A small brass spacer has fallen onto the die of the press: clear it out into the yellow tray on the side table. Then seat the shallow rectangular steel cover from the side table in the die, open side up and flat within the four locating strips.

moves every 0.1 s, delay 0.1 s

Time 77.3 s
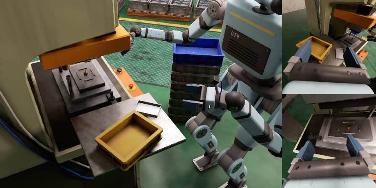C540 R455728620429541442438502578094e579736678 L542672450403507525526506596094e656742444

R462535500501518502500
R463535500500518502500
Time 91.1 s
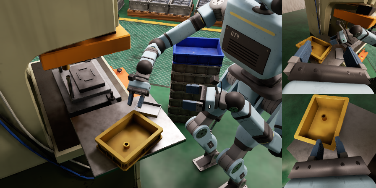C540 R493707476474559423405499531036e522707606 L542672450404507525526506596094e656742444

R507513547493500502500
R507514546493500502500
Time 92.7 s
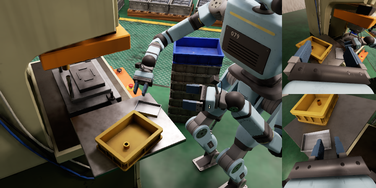C540 R496717503472545415405500531033e530718636 L542672450403507525526506596094e656742444

R494510480
R496511485
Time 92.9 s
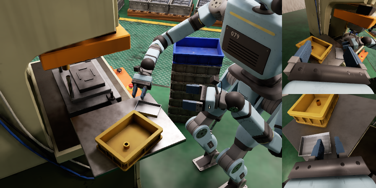C540 R494719498472545415405500531033e530719632 L542673450404507525526506596094e656742444

R497512490
R498513492
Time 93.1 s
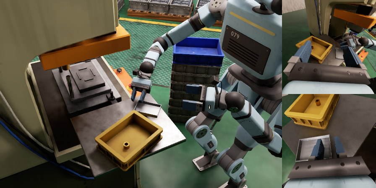C540 R493721495472545415405500531033e531720629 L542673450403507525526506596094e656742444

R498512495
R499510497
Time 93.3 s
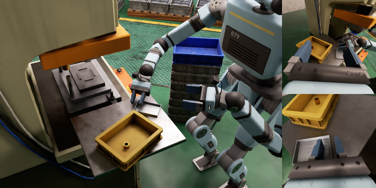C540 R493724494472545415405500531033e531721628 L542672450403507525526506596094e656742444

R499506499
R500502500
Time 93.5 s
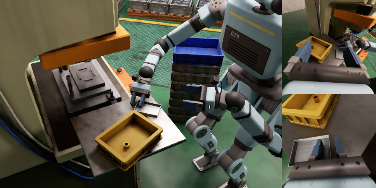C540 R493726493472545415405500531033e531721628 L542672450403507525526506596094e656742444

hold
R499502500500500500467
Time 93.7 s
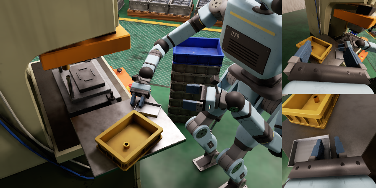C540 R493726493472545415405500531033e532721628 L542672450403507525526506596094e656742444

hold
R500502500
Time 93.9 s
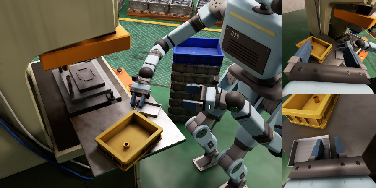C540 R493726493472545415405500531021e532721628 L542672450404507525526506596094e656742444

hold
R500502500
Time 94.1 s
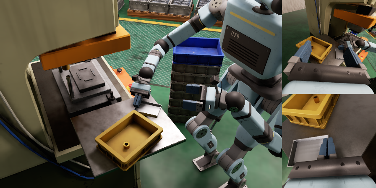C540 R493726493472545415405500531002e532721628 L542672450404507525526506596094e656742444

hold
R500501500
R500497500
R500492500
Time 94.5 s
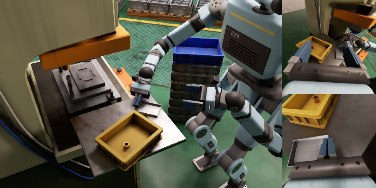C540 R493726493472545415405500531002e532721628 L542673450404507525526506596094e656742444

R500485500
R500481500500500499500
